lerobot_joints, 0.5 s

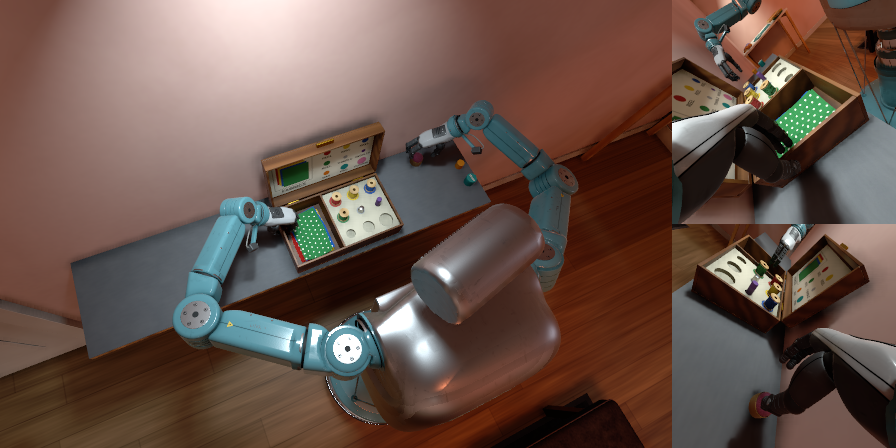R joints 72 56 -55 91 97 -71 -44, 545 -269 102, 6 -2 -100, 35 94 0, 57, tips 15 11 125, 21 83 125, 4 83 125. L joints 94 60 -95 98 118 -59 -62, 477 234 66, 1 0 -100, -2 100 0, 23, tips 15 -28 124, 21 -66 126, 4 -66 126. Torso joints 252. Base. Camera 69 347 1136, 32 -23 -92, -40 -91 9
{"right_j1.pos": 71.8, "right_j2.pos": 55.7, "right_j3.pos": -55.4, "right_j4.pos": 90.5, "right_j5.pos": 96.9, "right_j6.pos": -70.5, "right_j7.pos": -44.1, "right_grip.pos": 60, "right_thumb_x.pos": 15.3, "right_thumb_y.pos": 10.8, "right_thumb_z.pos": 124.7, "right_index_x.pos": 21.0, "right_index_y.pos": 82.8, "right_index_z.pos": 125.4, "right_middle_x.pos": 3.9, "right_middle_y.pos": 83.0, "right_middle_z.pos": 125.1, "left_j1.pos": 94.1, "left_j2.pos": 60.0, "left_j3.pos": -94.7, "left_j4.pos": 98.2, "left_j5.pos": 118.0, "left_j6.pos": -59.1, "left_j7.pos": -61.9, "left_grip.pos": 24, "left_thumb_x.pos": 15.3, "left_thumb_y.pos": -28.0, "left_thumb_z.pos": 124.4, "left_index_x.pos": 21.0, "left_index_y.pos": -65.6, "left_index_z.pos": 125.9, "left_middle_x.pos": 3.6, "left_middle_y.pos": -65.9, "left_middle_z.pos": 125.6, "t1.pos": 251.6, "forward.pos": 0.0, "left.pos": 0.0, "turn_left.pos": 0.0}

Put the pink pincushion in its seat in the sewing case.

{"right_j1.pos": 69.2, "right_j2.pos": 51.0, "right_j3.pos": -57.8, "right_j4.pos": 77.1, "right_j5.pos": 98.0, "right_j6.pos": -67.6, "right_j7.pos": -57.6, "right_grip.pos": 60, "right_thumb_x.pos": 15.4, "right_thumb_y.pos": 10.5, "right_thumb_z.pos": 124.7, "right_index_x.pos": 21.0, "right_index_y.pos": 83.1, "right_index_z.pos": 125.4, "right_middle_x.pos": 4.0, "right_middle_y.pos": 83.2, "right_middle_z.pos": 125.1, "left_j1.pos": 94.0, "left_j2.pos": 60.0, "left_j3.pos": -94.8, "left_j4.pos": 98.1, "left_j5.pos": 118.0, "left_j6.pos": -59.0, "left_j7.pos": -62.0, "left_grip.pos": 24, "left_thumb_x.pos": 15.3, "left_thumb_y.pos": -27.2, "left_thumb_z.pos": 124.4, "left_index_x.pos": 21.0, "left_index_y.pos": -65.6, "left_index_z.pos": 126.0, "left_middle_x.pos": 3.6, "left_middle_y.pos": -66.0, "left_middle_z.pos": 125.6, "t1.pos": 252.3, "forward.pos": 0.0, "left.pos": 0.0, "turn_left.pos": 0.0}
